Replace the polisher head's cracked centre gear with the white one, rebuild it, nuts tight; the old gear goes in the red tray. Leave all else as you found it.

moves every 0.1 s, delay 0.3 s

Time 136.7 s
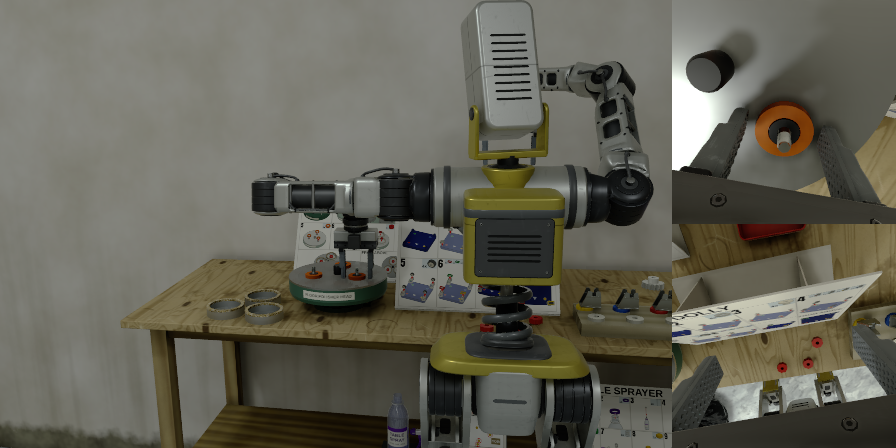C512 R612551677500600500598500483110e650500616 L510621665500600500599500483059e461556614

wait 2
L500494500
L500487500
L500480500
L501477500
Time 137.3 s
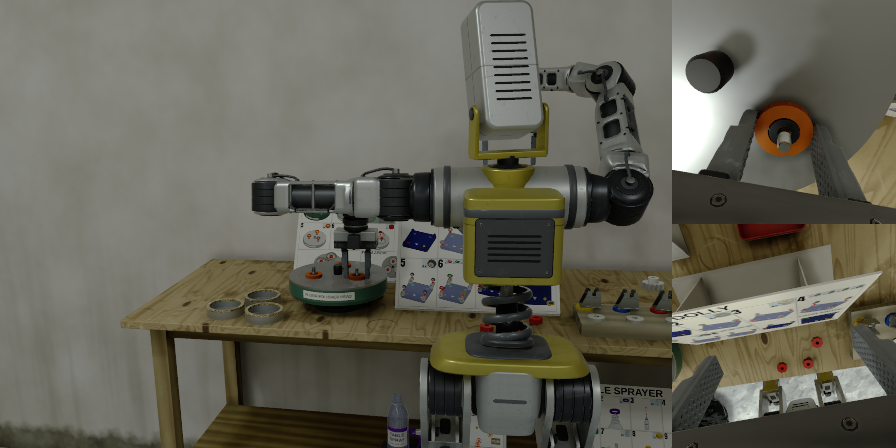C512 R612551677500600500598500483110e650500616 L510621665500600500598500482045e461556614

L506477498
L512481495
L525490491
L538500487e509499520
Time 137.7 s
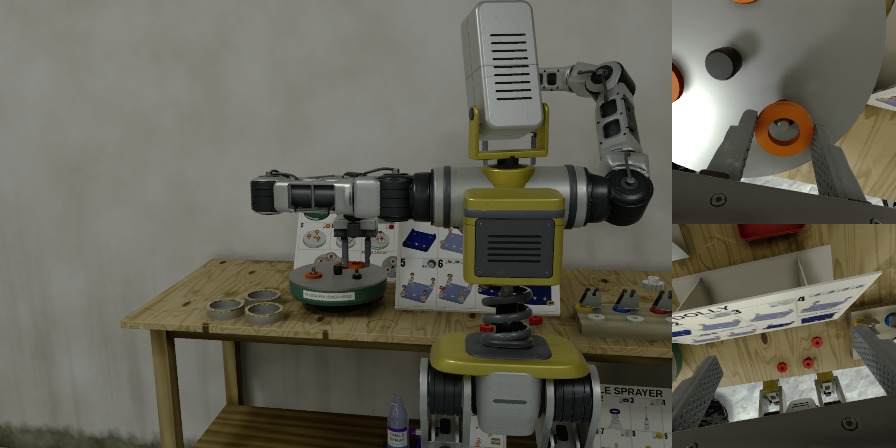C512 R612551677500600500598500483110e650500616 L510612665500600500598500482045e460555613

L545508484e514501526
L548513483e518503530
L549517483500500499500e522507532
L548518483e526509533
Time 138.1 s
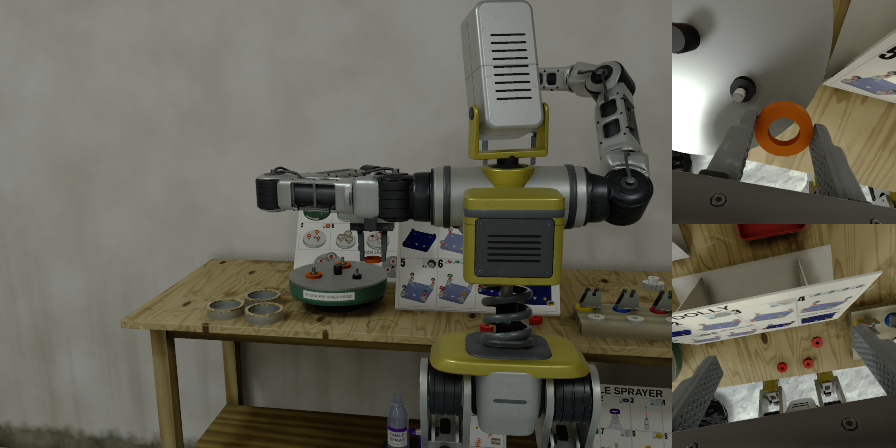C512 R612551677500600500598500483110e650500616 L523609661499600500598501482045e463554618

L548519482e531510534
L548519482e536511534
L548518483
L548518483
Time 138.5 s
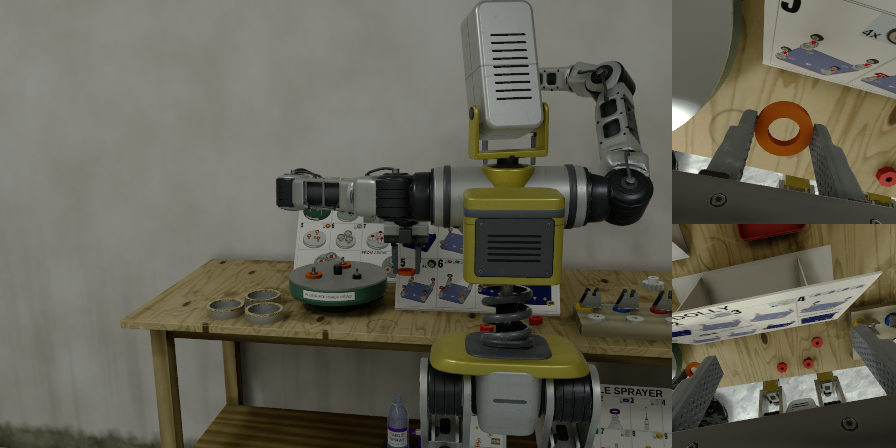C512 R612551677500600500598500483110e650500616 L544616653500600500598500482045e473557632

L548518482
L548518482
L548518483
L548519483e552515512
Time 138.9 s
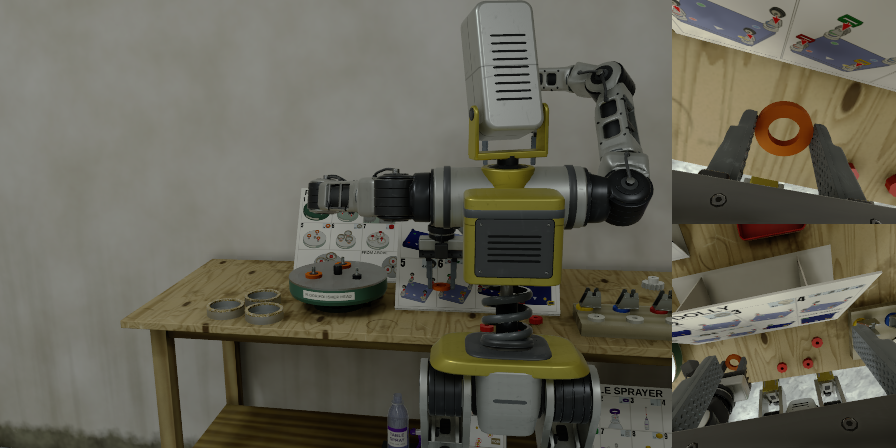C512 R612551677500600500598500483110e650501616 L565625645500600500598500482045e491562647

L546520483
L542519485
L531519488
L520518492
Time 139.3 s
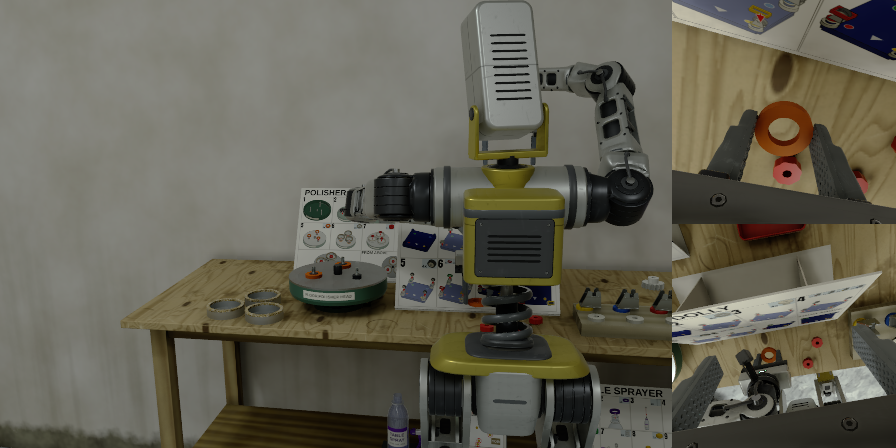C512 R612551677500600500598500483110e650500616 L586633637500600500598500482045e514570654

L510514497
L503509499
hold
hold
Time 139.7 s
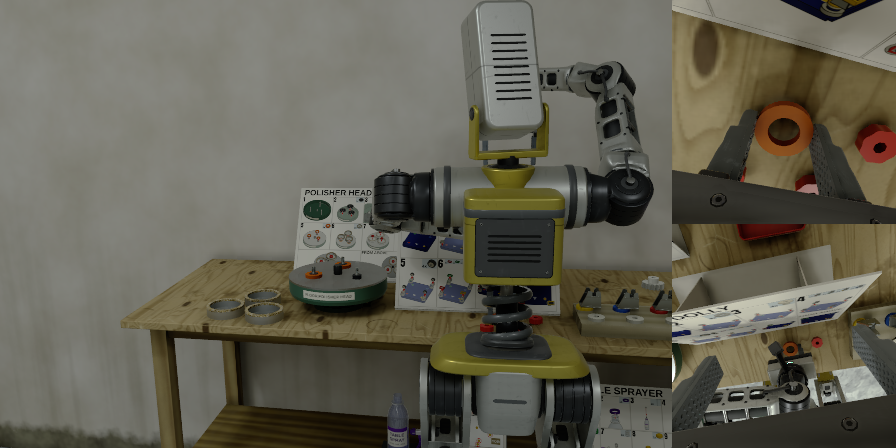C512 R612551677500600500598500483110e650500616 L599641632500600500598500482045e530577654

hold
L500500501500500500515
hold
hold
hold
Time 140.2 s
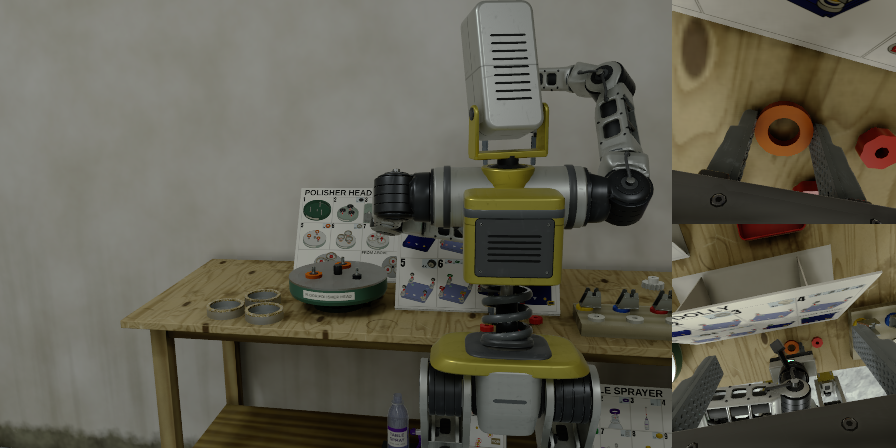C512 R612551677500600500598500483110e650500616 L599643632500600500598500482045e530578653

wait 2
L499492500
L496484501
L486478504
L475476508
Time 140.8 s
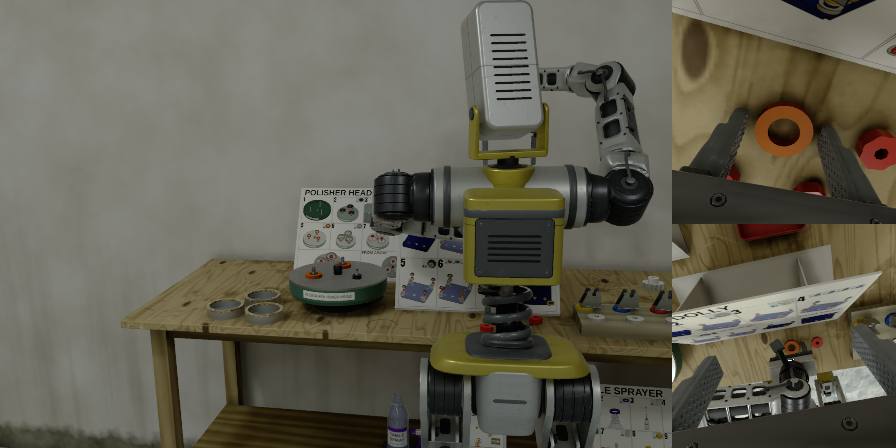C512 R612551677500600500598500483110e650500616 L599643632500600500598500482060e530578653

L464478512e462482501
L456481515e452481497
L452482516e448483491
L451483516e447482486
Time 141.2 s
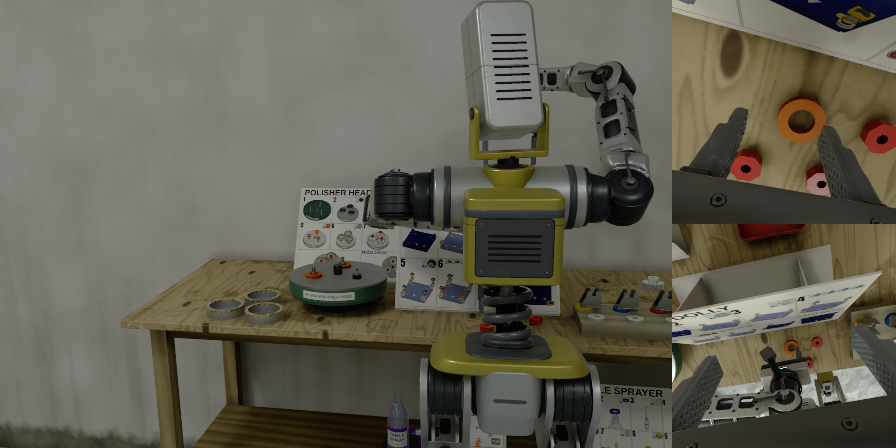C512 R612551677500600500598500483110e650500616 L593634634500600500598500482060e524573654

L451483516
L451483515
L451483515
L451483516
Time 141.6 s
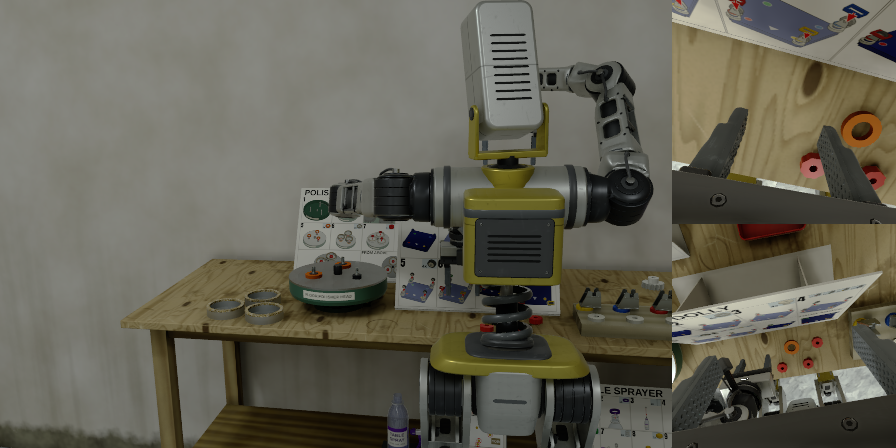C512 R612551677500600500598500483110e650500616 L575627640501600500598499482060e501565651

L452483517
L452483516
L451484516
L451484516
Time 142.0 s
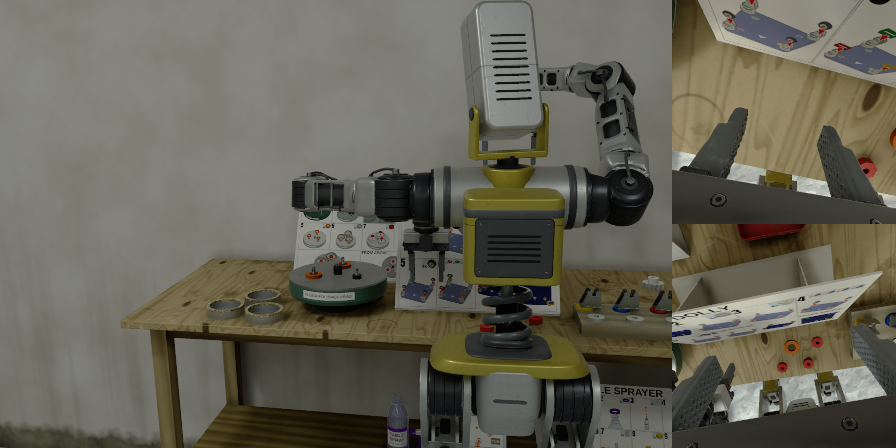C512 R612551677500600500598500483110e650501616 L551618648501600500598499482060e479559638

L451487516
L450490517
L449493517
L449496517
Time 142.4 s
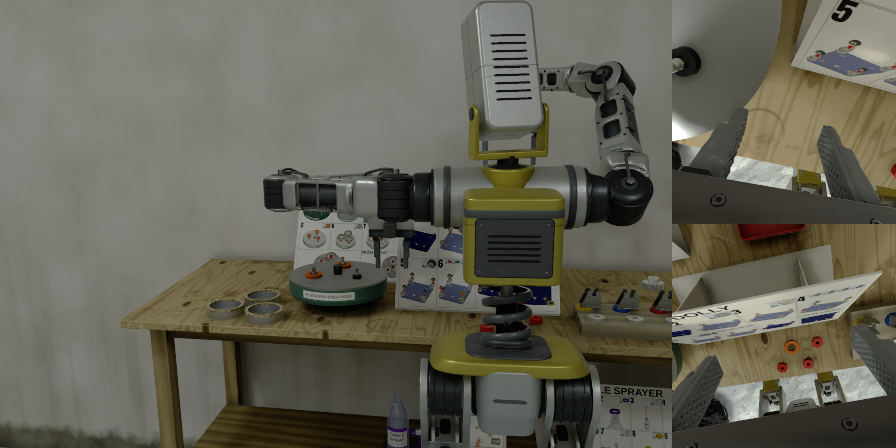C512 R612551677500600500598500483110e650501616 L530611655501600500598499482060e465555622

L449497516
L449498516
L451500516
L456502514
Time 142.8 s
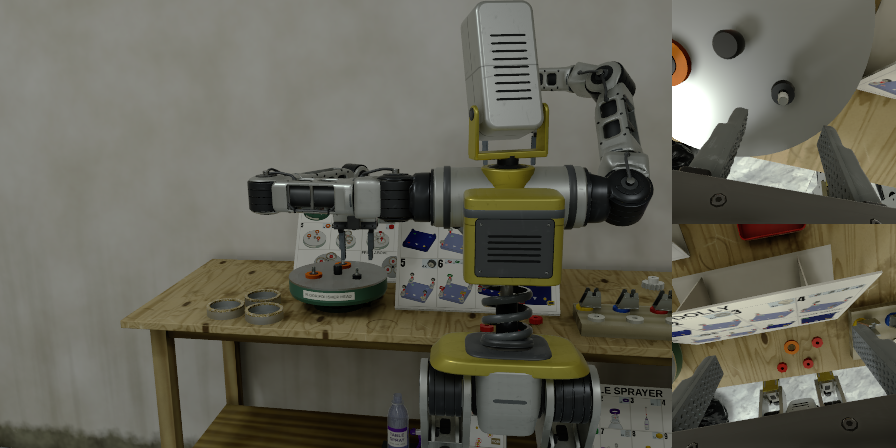C512 R612551677500600500598500483110e650501616 L507607663501600500598499482060e459554609

L468506510
L481509507
L491506503
L498502501
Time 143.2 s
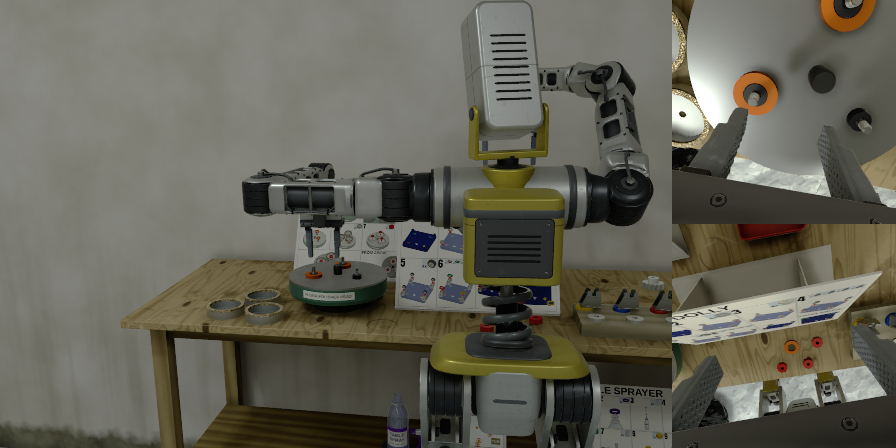C512 R612551677500600500598500483110e650501616 L486607670501600500598499482060e457553604

hold
hold
hold
L500505500
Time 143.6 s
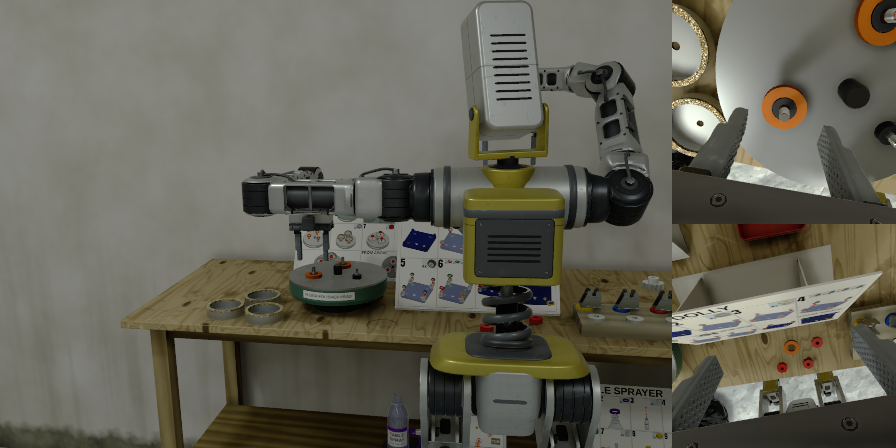C512 R612551677500600500598500483110e650500616 L481609672501600500598499482060e457554604

L500510500
L500514500
L500517500
L500517500
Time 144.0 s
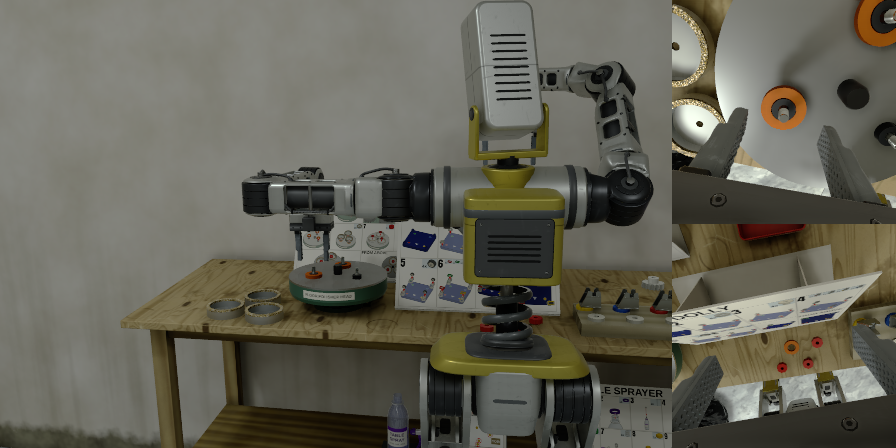C512 R612551677500600500598500483110e650501616 L481610672500600500598500482060e457554604

L500515500
L500511500
L500508500
hold
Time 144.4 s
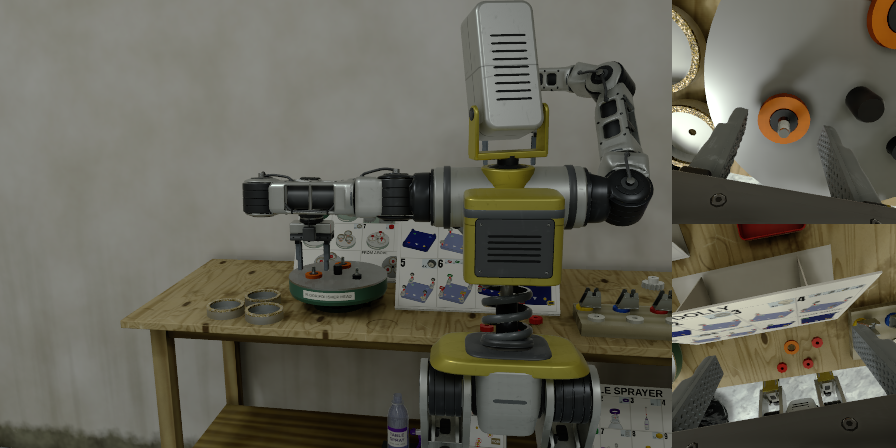C512 R612551677500600500598500483110e650501616 L481617672500600500598500482060e457554604

hold
hold
L500500500500500500481
hold
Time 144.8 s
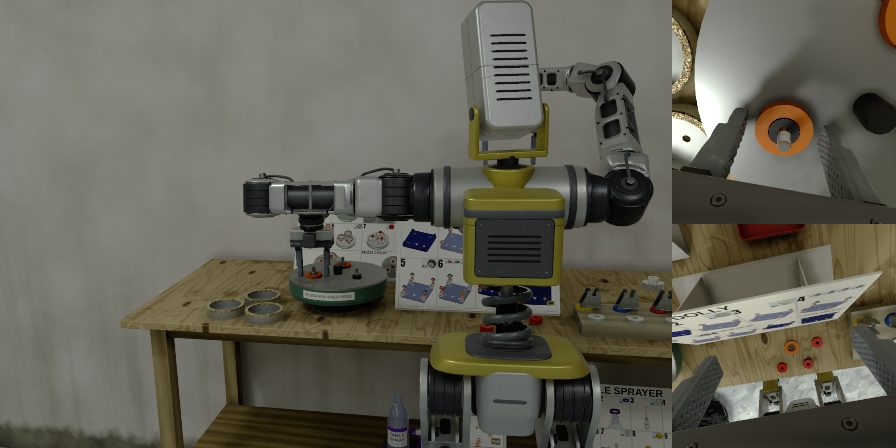C512 R612551677500600500598500483110e650501616 L481621672500600500598500482060e457555604

hold
hold
hold
hold
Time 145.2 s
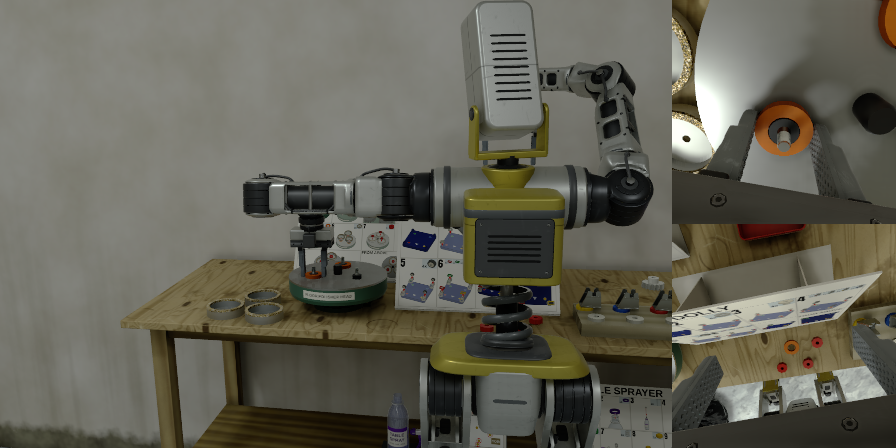C512 R612551677500600500598500483110e650501616 L481621672500600500598500482045e457555604

L500494500
L500488500
L500481500
L501476500
L505476498
L512480496
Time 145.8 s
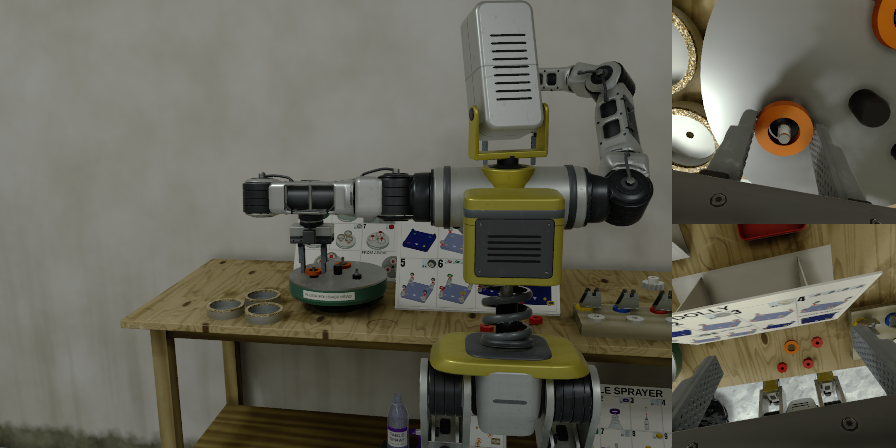C512 R612551677500600500598500483110e650501616 L481617672500600500598500482045e457554604

L524487492
L537494488
L545499484
L549502482e503499513
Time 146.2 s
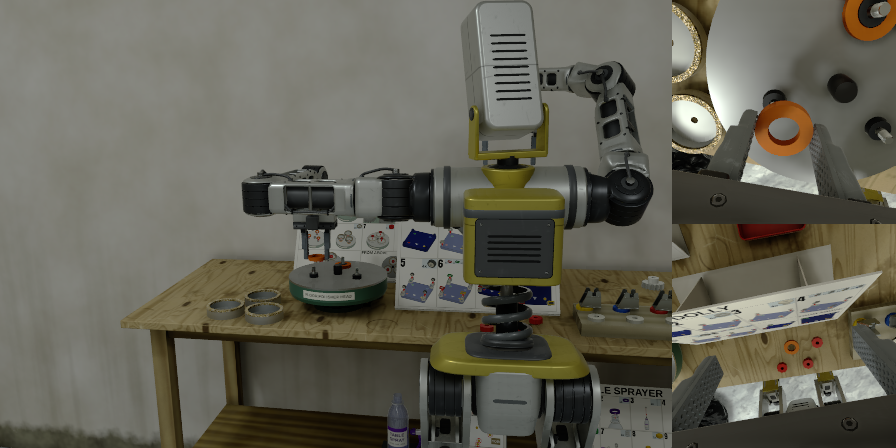C512 R612551677500600500598500483110e650501616 L485608670500600500598500482045e457554604

Re501498500 L551503482e506498517
L551504483e507500522
L550508483e511502527
L549512483
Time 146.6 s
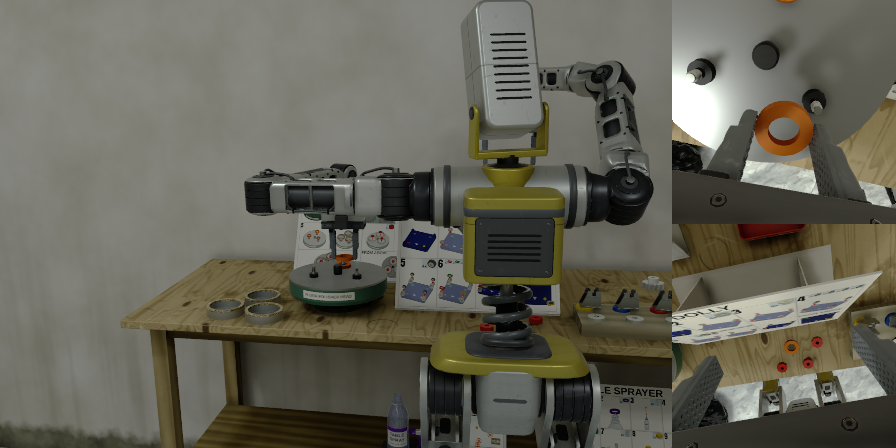C512 R612551677500600500598500483110e650500616 L502607664500600500598500482045e458554607

L547517484
L546521484
L546522484
L546523483
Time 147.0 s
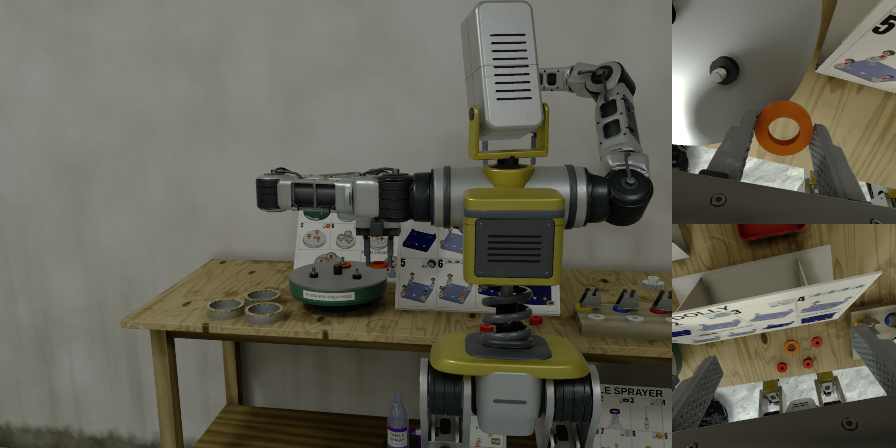C512 R612551677500600500598500483110e650500616 L527612655500600500598500482045e463554618

L546523484e534513535
L546522484e540513534
L546522484
L546523484
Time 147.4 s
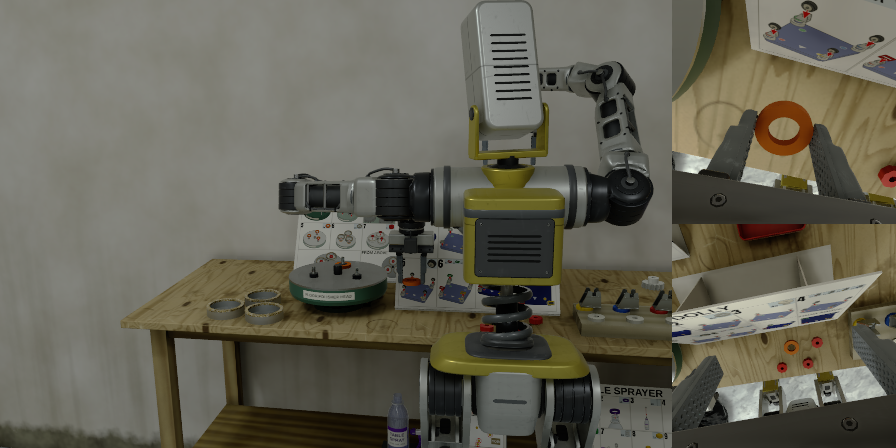C512 R612551677500600500598500483110e650500616 L547622648500600500598500482045e474560633

L544523485
L541523486
L531522489
L519520493
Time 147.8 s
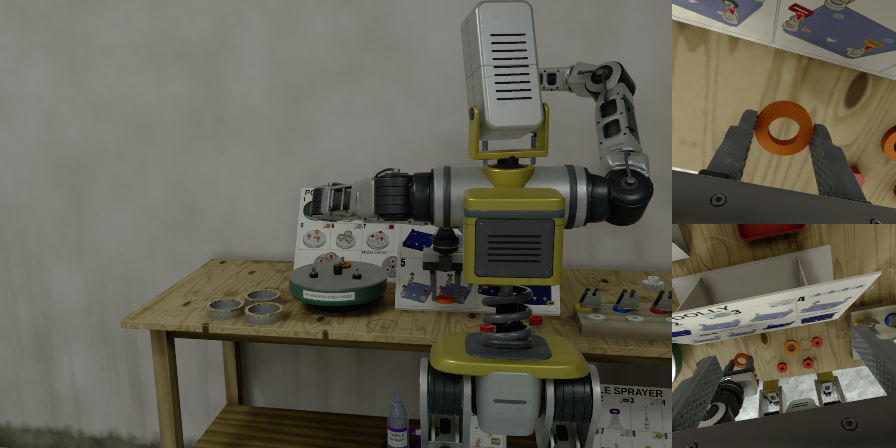C512 R612551677500600500598500483110e650500616 L567632641500600500598500482045e493567647

L509514497
L502509499
hold
hold
